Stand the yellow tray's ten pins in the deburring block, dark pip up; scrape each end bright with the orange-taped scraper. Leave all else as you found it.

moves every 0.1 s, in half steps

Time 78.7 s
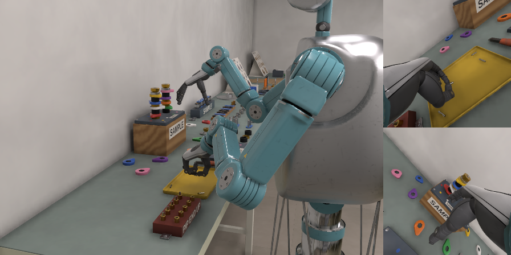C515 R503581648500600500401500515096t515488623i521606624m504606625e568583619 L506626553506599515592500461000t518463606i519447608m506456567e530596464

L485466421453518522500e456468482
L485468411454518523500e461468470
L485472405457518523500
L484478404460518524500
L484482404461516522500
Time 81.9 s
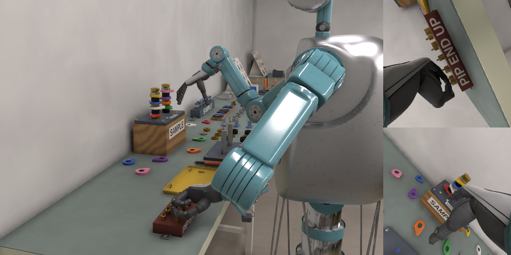C515 R503581648500600500401500515096t515488623i521606624m504606625e568583619 L491624479426535443561500421000t518463606i519447608m506456567e527576423

L500502500
hold
hold
L500500500500498500500
Lt500499500i500501500
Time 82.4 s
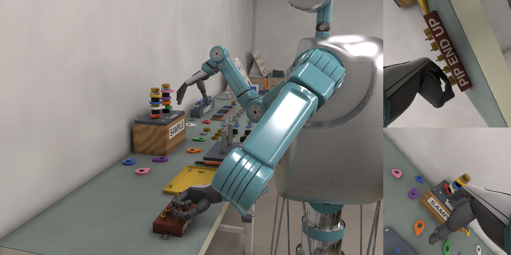C515 R503581648500600500401500515096t515488623i521606624m504606625e568583619 L491624479426535442562500421000t518463606i519447608m506456567e527576423

L500500500500496500500t500501500i500499500
L500498500500496500500t500502500i500498500
L504484507502498496500t500503500i500497500
L506470516508496491500t500506501i499493500m500500502
L506462535516486481500t499510501i498488500m500501503e479500525
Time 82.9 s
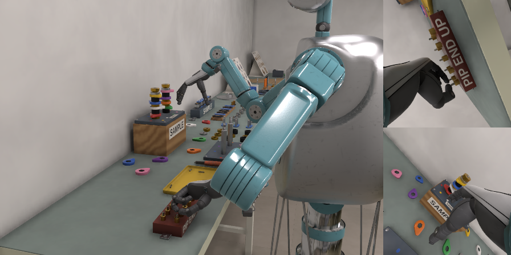C515 R503581648500600500401500515096t515488623i521606624m504606625e568583619 L492621481429539441564500423001t518466606i519444608m506456568e526576424

L505462556524476472500t499514500i498484499m500501504e472512550
L505464580530470467500t498517502i498483500m500501503e470528576
L505470595534468466500t498515509i498482507m500499503e475538594
L504478601534472472500t498515515i498482516m500499503e504560601
L503486600532474476500t501515515i499488516e551588604
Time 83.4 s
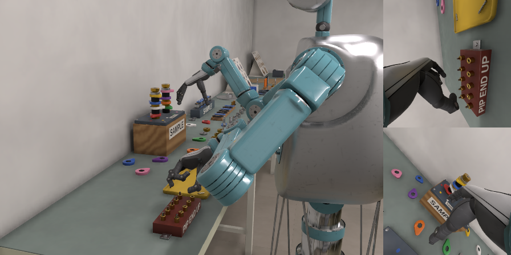C515 R502581648500600500401500515096t515488623i521606624m504606625e568583619 L494614502459570442581499441037t515488615i515416616m506457573e521585444

L502496595532472478500t502509509i500495509e573588611
L499500598533472480500i500497503e559558616
L497504605535472483500t500501501
L498510606538470483500t498501500i500498500
L497516602542468485500
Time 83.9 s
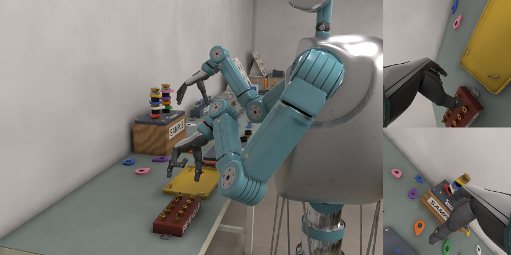C515 R502581648500600500401500515096t515488623i521606624m504606625e568583619 L496615529488591461593496464050t516498625i515408625m506457574e534598473

L498524596545468485500
L499528579545470488500
L499530561540472492500e527508522
L498530538531478497500e511506501
L498528520520486499500e504504489
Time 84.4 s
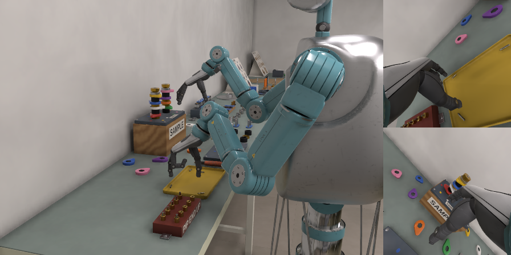C515 R503581648500600500401500515096t515488623i521606624m504606625e568583619 L496622550504600495599495488051t515498624i515408625m506457574e541600485

L501520507510494499500e501502489
hold
hold
hold
hold
L497508500500496500500
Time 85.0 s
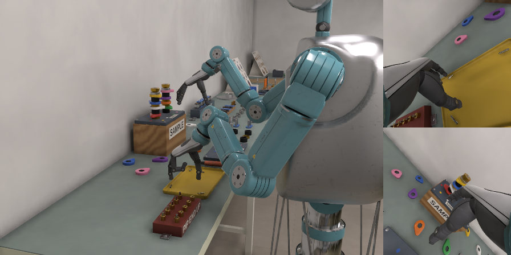C515 R503581648500600500401500515096t515488623i521606624m504606625e568583619 L496625551505600499599495491051t515498624i515408625m506457574e541600483

L496516501502494499500
L498520501
L500518500
L500514500
L500512500
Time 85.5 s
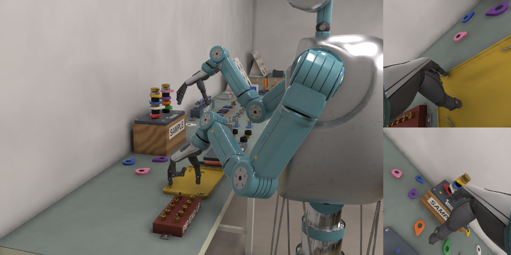C515 R503581648500600500401500515096t515488623i521606624m504606625e568583619 L496629551506600500600494493051t515498624i515408625m506457574e542601483

L500508500
L500506500
hold
hold
hold
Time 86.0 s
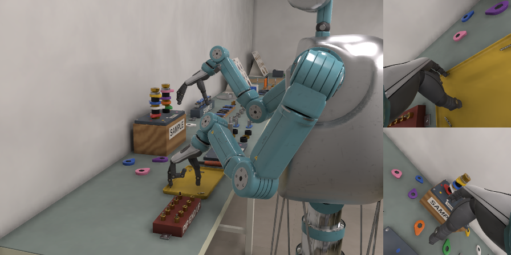C515 R503581648500600500401500515096t515488623i521606624m504606625e568583619 L496630551505600500600495493051t515498624i515408625m506457574e543601483

L500498500499500490500
L501494502499500483500e478488511
L501492502498500479500i501500500e468482509
L504492499498500476500e471484509
L509492498498500476500e475486508
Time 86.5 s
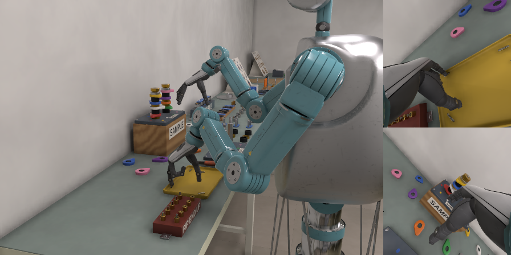C515 R503581648500600500401500515096t515488623i521606624m504606625e568583619 L497628551521598499597478493052t515498624i515407625m506457574e538598485

L513494500498500479500i500502501e477486504
L516496500500500487500e487492500
L520500499
L521500498
L521502498
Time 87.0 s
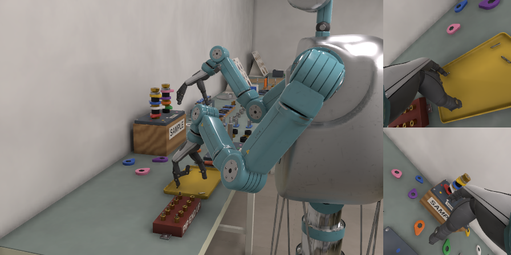C515 R503581648500600500401500515096t515488623i521606624m504606625e568583619 L502627551528596498596471493051t515498624i515407626m506457574e536597485

L518504500i500502500
L513500500i500502500
L507498499
L500496500
L498496501i500500499
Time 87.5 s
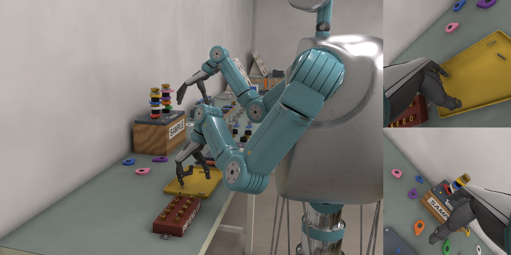C515 R503581648500600500401500515096t515488623i521606624m504606625e568583619 L504627550529596498596471493050t515498624i515409626m506457574e537598484

Li500499500
hold
Li500499500
Lt500498500i500503498
L496500498507498505500t500495496i500508489
L490500495513498510500t501490489i501512482
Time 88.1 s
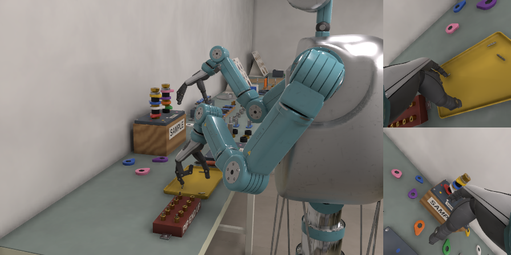C515 R503581648500600500401500515096t515488623i521606624m504606625e568583619 L504627551528596500596472493046t515496624i515413623m506457574e537598484

L478502487523498517500t501488483i501510485
L466502482533496524500t500491486i501510492
L465506480538498526500t500490491i501511498e511516414
L469508482533500524500t500490497i501512500e510510418
L478510487525500518500t501489499i501511500
